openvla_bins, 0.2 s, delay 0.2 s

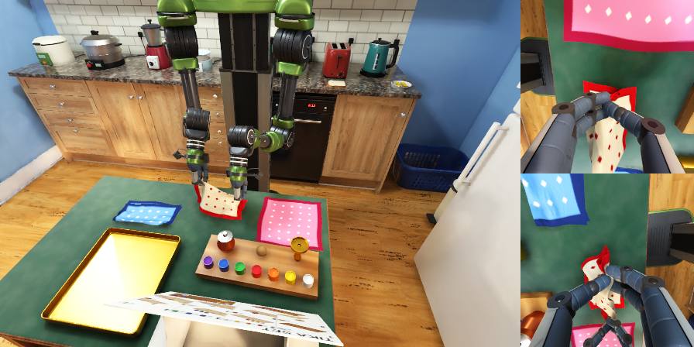R -223 34 955, 0 78 63, 16 -62 77, 0, tips 0 -4 141, 12 7 144, -12 7 144. L -75 90 956, 0 76 65, -17 64 -75, 0, tips 0 2 140, 12 -5 145, -12 -2 143. Base. Camera 1534, 0 -78 -63

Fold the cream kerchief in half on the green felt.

129 124 131 128 128 128 0 128 128 128 128 128 128 128 128 128 130 118 128 127 127 127 0 128 127 128 128 128 128 128 128 128 128 128 128
